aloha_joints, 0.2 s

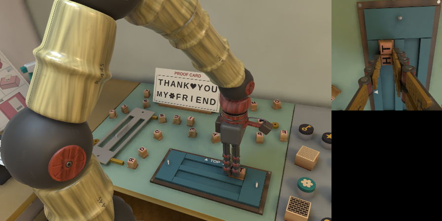R joints 40 -5 31 114 0 39 -111, 344 -267 47, 0 0 -100, -95 33 0, 21. Torso joints 132. Base. Camera -248 -199 675, 81 14 -57, 10 -99 -11
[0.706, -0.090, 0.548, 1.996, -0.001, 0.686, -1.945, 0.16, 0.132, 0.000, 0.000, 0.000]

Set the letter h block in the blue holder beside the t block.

[0.707, -0.086, 0.554, 1.996, -0.002, 0.677, -1.945, 0.14, 0.132, 0.000, 0.000, 0.000]
